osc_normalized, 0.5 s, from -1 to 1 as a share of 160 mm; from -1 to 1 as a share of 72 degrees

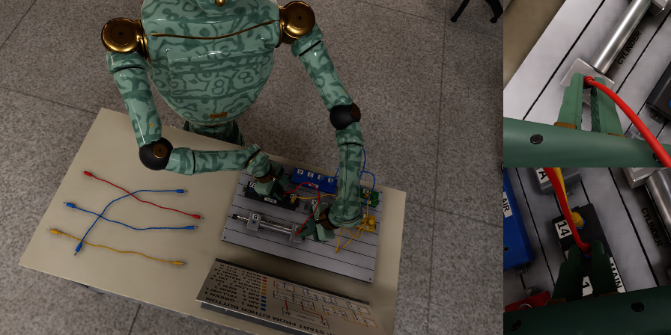R 434 160 890, 33 46 -82, 79 -61 -2, 10. L 572 191 891, -4 -48 -88, -99 11 -1, 10. Base. Camera 831 -144 2083, -39 17 -90, 23 97 9

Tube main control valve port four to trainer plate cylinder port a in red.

[0.001, 0.001, -0.072, 0.000, 0.000, 0.000, 0.99, -0.007, -0.001, -0.072, 0.000, 0.000, 0.000, 1.00, 0.000, 0.000, 0.000]
